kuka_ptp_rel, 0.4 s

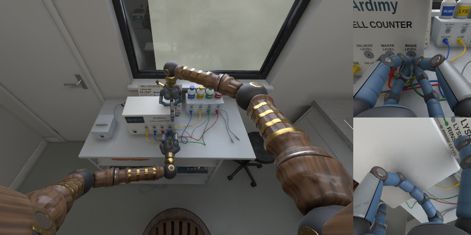R joints 11 77 -90 66 79 -83 138, 789 43 1053, 1 4 -100, 12 -99 -4, 0, tips 0 -9 154, 115 0 177, 0 6 153, -117 0 176. L joints 48 38 -129 97 -55 -78 -119, 660 46 922, 99 2 -14, 12 -71 70, 7, tips 0 14 179, 15 -1 179, 1 -13 179, -12 0 179. Torso joints 507. Base. Head 0 50. Camera 112 2 1747, 64 0 -77, 0 -100 0

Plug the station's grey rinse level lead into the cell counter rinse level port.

R: PTP_REL {A1 -0.10, A2 0.22, A3 0.24, A4 0.03, A5 0.10, A6 -0.30, A7 0.07}
R: SET_thumb({thumb_x 0.0, thumb_y 1.0, thumb_z 0.1})
R: SET_middle({middle_x 0.1, middle_y -0.4, middle_z 0.0})
L: PTP_REL {A1 0.13, A2 0.15, A3 -0.08, A4 0.01, A5 0.04, A6 0.09, A7 0.12}
L: GRIP(0.0)
